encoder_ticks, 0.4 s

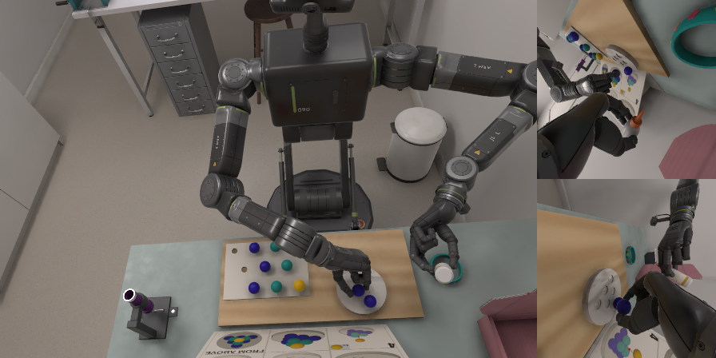R joints 67 12 -50 80 73 -67 -75, 585 66 70, 57 23 -79, -37 93 0, 14, tips 15 26 124, 15 66 125, 6 45 63, -10 42 57, -22 41 51. L joints 102 71 -109 121 -10 -18 -15, 568 232 163, 99 3 10, -7 91 42, 27, tips 15 -24 124, 23 -66 126, 7 -66 125, -10 -42 59, -21 -41 54. Torso joints 243. Base. Camera 845 -33 930, -56 -12 -82, -2 99 -13
2816,2186,1480,2953,2882,1291,1192,14,15,26,124,15,66,125,6,45,63,-10,42,57,-22,41,51,3203,2855,807,3425,1938,1839,1874,27,15,-24,124,23,-66,126,7,-66,125,-10,-42,59,-21,-41,54,243,0,0,2048

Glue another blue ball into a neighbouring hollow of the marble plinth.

2796,2191,1461,2947,2881,1320,1176,0,16,39,121,17,53,122,6,45,63,-10,42,57,-21,41,51,3203,2855,808,3425,1938,1839,1874,12,16,-30,123,23,-61,125,7,-65,126,-10,-42,59,-21,-40,54,243,0,0,2048
